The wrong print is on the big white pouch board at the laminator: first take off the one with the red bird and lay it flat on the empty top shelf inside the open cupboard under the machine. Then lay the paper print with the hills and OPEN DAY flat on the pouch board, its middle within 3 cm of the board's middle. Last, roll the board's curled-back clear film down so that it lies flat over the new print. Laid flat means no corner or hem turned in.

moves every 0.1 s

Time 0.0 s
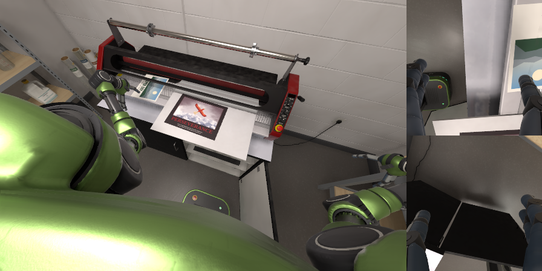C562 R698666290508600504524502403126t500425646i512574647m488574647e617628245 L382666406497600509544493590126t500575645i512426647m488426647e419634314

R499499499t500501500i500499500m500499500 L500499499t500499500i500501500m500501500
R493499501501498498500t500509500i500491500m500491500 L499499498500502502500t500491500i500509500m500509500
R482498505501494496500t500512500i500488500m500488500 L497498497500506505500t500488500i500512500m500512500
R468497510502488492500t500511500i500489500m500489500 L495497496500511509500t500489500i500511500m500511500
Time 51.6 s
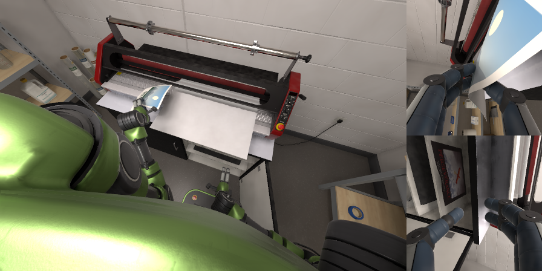C562 R529693295523542588510409541030t500476645i512523647m488523647e587646203 L418641377472521594524596486000t500506647i512494648m488493648e453654256

L567502480499503501500
L567503480499503501500
L565504479499503501500
L561507478498504501500
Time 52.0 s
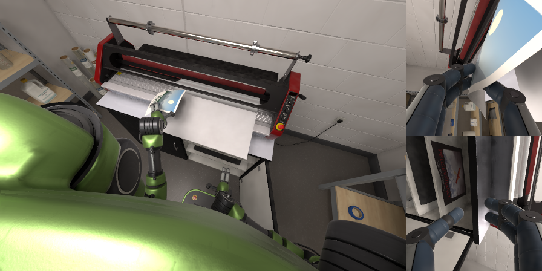C562 R528693295523542588510409541030t500476645i512523647m488523647e587646203 L440642370474522594523596484000t500506647i512494648m488493648e450653244

L553514474498505502500
L545522471497506502500
L538529468497507503500
L533533466497507504500
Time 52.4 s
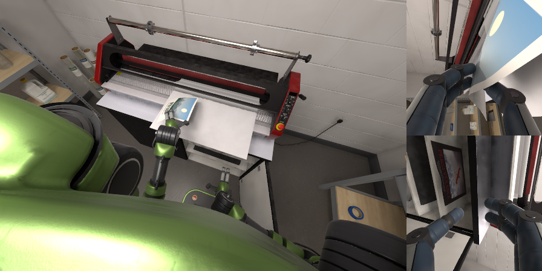C562 R528693295523542588510409541030t500476645i512523647m488523647e587646203 L455647362478524595520596480000t500506647i512494648m488493648e441650235

L531535465497507504500
L530535465497507504500
L530536466497507504500
L530536466497507504500
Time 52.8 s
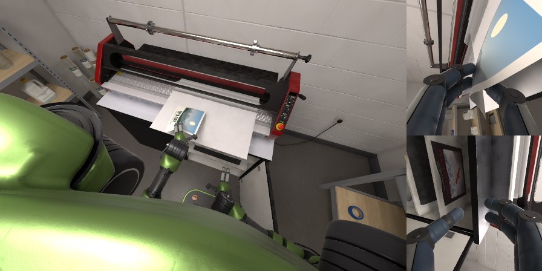C562 R529693295523542588510409541030t500476645i512523647m488523647e587646203 L467660350485527595513596475000t500506647i512494648m488493648e428645230

L530536466497507504500
L530535466497508504500
L530535465496507505500
L529534467496507504500
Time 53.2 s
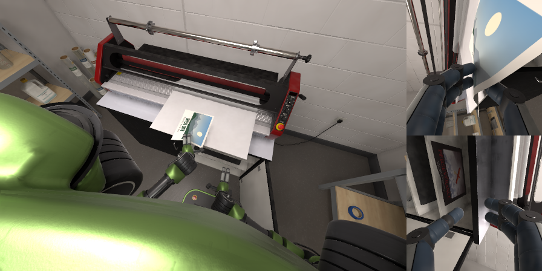C562 R529693295523542588510409541030t500476645i512523647m488523647e587646203 L478672338491529595506596471000t500506647i512493648m488493648e415643236

L521524477497505503500
L511513488
hold
hold
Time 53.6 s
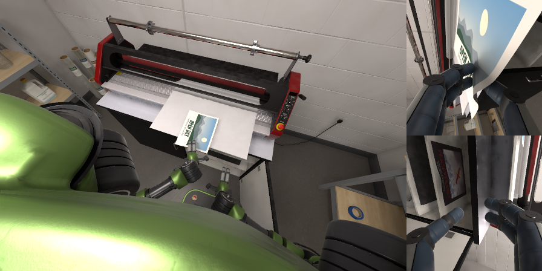C562 R529693295523542588510409541030t500476645i512523647m488523647e587645203 L483678332494531595502595469000t500506647i512493648m488493648e411643242

hold
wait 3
L500500501
hold
hold
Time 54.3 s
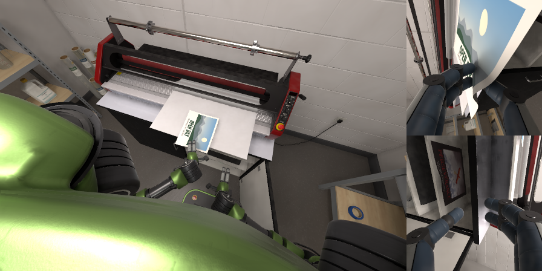C562 R529693295523542588510409541030t500476645i512523647m488523647e587646203 L483678332495531595502595469000t500506647i512493648m488493648e411643242

L500500500
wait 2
Lt500495498i500504498m500504498
L500501500t500506499i500494499m500494499
Lt500519499i500483499m500483499
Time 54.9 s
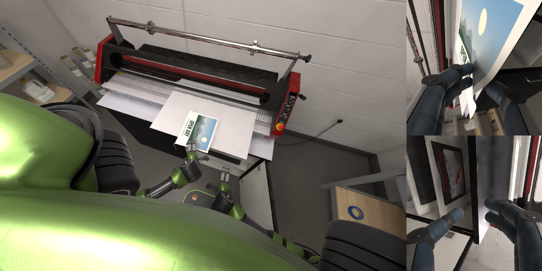C562 R529693295523542588510409541030t500476645i512523647m488523647e587646203 L483678333495531595502595469000t500508646i512491647m488491647e411643242

Lt500522499i500480499m500480499
Lt500518499
hold
hold
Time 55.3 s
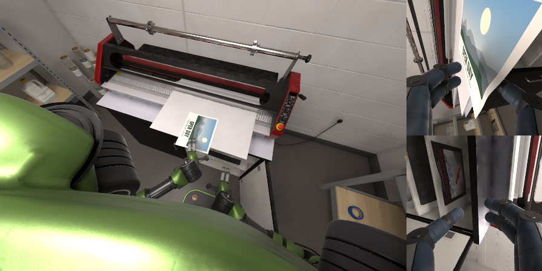C562 R529693295523542588510409541030t500476645i512523647m488523647e587646203 L483679333495531595502595469039t500529645i512473647m488473647e411643242

hold
L500500499
L500501499
L500502499
L500502500
L500502500
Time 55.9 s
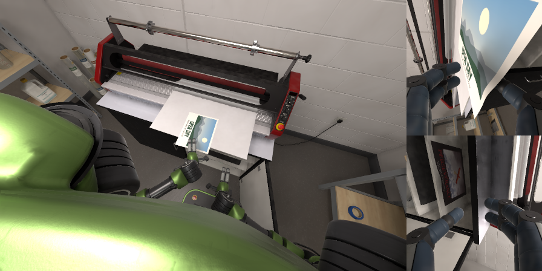C562 R529693295523542588510409541030t500476645i512523647m488523647e587646203 L483679332495531595502595469040t500529645i512472647m488472647e411643242

L500502500
L500502500
L499503500
hold
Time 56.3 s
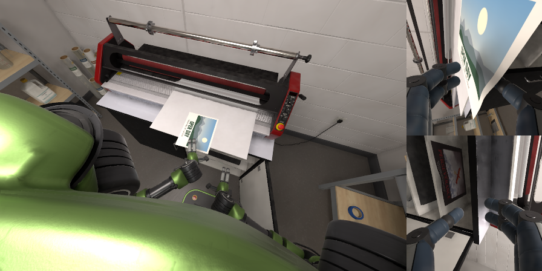C562 R529693295523542588510409541030t500476645i512523647m488523647e587646203 L483680333495531595502595469040t500529645i512472647m488472647e411643242

L499503499
L500502499
L500502499
L498502492
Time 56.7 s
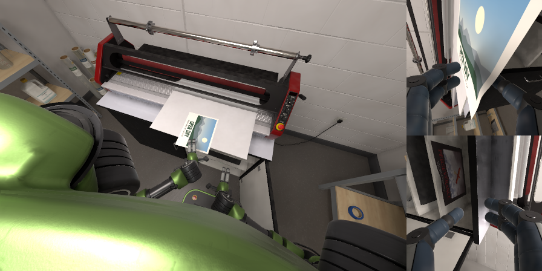C562 R529693295523542588510409541030t500476645i512523647m488523647e587646203 L483681333495531595502595469040t500529645i512472647m488472647e411643242

L493501478
L488501465
L484500457
L486490465t500495500i500505499m500505499
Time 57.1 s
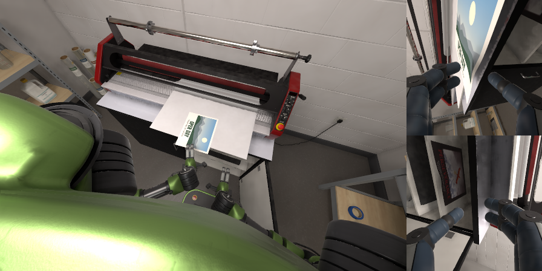C562 R528693295523542588510409541030t500476645i512523647m488523647e587646203 L480681323495532595502595469040t500529645i512472647m488472647e401639248

L492474482501501500500
L499461499t500499500i500501500m500501500
L504455509501501500500t500498500i500503500m500503500
L508461519499501500500i500501500m500501500
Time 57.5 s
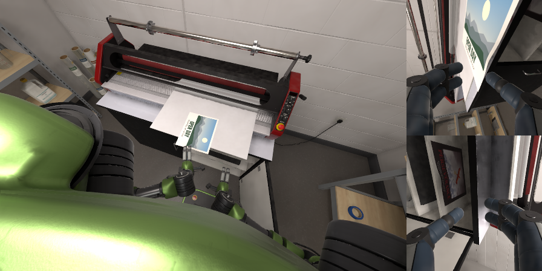C562 R529693295523542588510409541030t500476645i512523647m488523647e588646203 L478673319496531595502595469033t500526645i512476646m488476646e397637251

L512473530496502500500t500496499i500502499m500502499
L515485541493502500500i500502499m500502499
L517492550491503500500t500500501i500500501m500500501
L518496555490503500500t500501501i500499501
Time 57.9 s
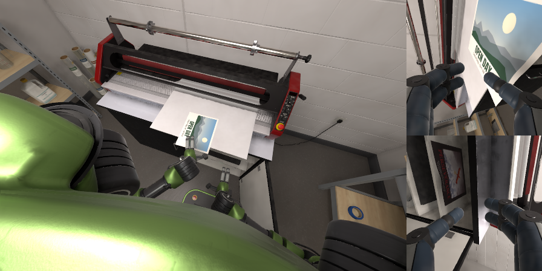C562 R529693295523542588510409541030t500476645i512523647m488523647e587646203 L483664332498537593501593463028t500523645i512478646m488478646e413643241

L519499558489503500500i500499501m500499501
L520500559488502500500
L521501560488502500500
L517501550490502500500
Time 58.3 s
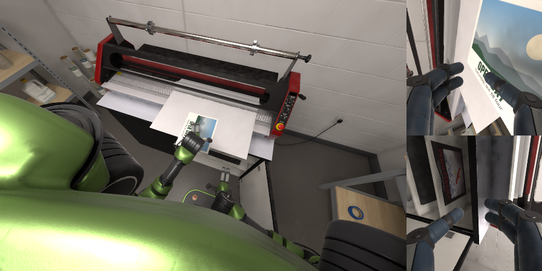C562 R528693295523542588510409541030t500476645i512523647m488523647e587646203 L488664348500548588500588452030t500524646i512477647m488477647e437653249

L510500531
L503500512497501500500
L500499501
hold
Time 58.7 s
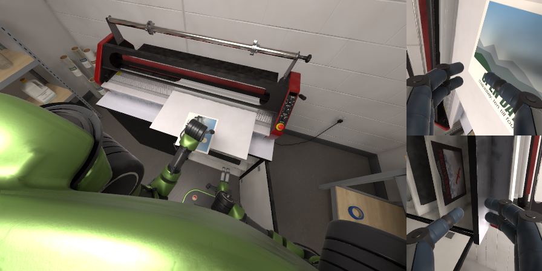C562 R528693295523542588510409541030t500476645i512523647m488523647e587646202 L492665358502554584499584446030t500524646i512477647m488477647e445654257

hold
hold
L500500500
L500502500
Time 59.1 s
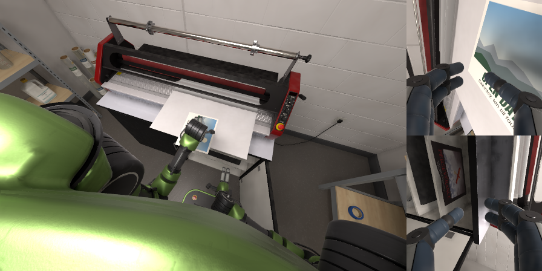C562 R528693295523542588510409541030t500476645i512523647m488523647e587646203 L492665358502554584499584446030t500524646i512477647m488477647e445654257

L500505501
L500509501
L500514502
L500516503
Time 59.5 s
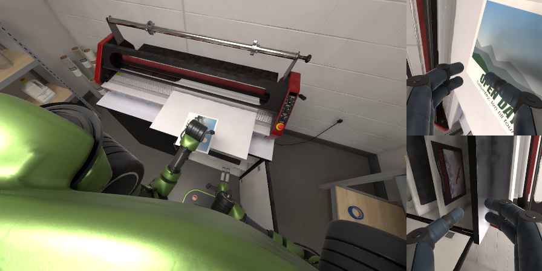C562 R528693295523542588510409541030t500476645i512523647m488523647e587646203 L492667359502554584499584446030t500524646i512477647m488477647e445654257

L500517504
L500518504
L500518504
L500515504
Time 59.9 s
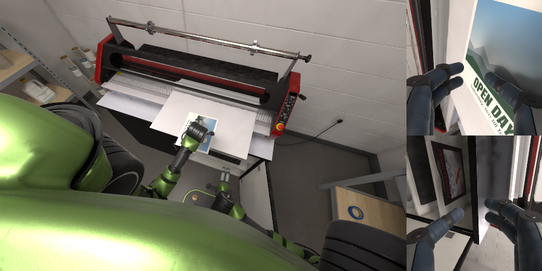C562 R528693295523542588510409541030t500476645i512523647m488523647e587646203 L492673360502554584499584446030t500524646i512477647m488477647e444654256

L501509504
L503503509
L507500518t500501500
L511499527
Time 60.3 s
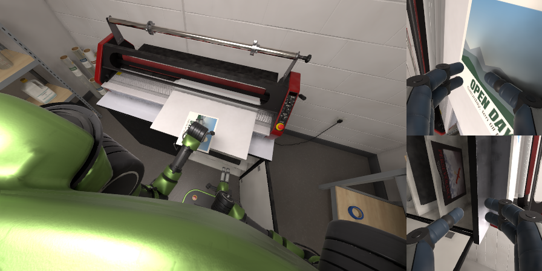C562 R529693295523542588510409541030t500476645i512523647m488523647e587646203 L493676364502554584499584446030t500523646i512477647m488477647e446654258

L513500531
L514500533
L513500532
L513499532
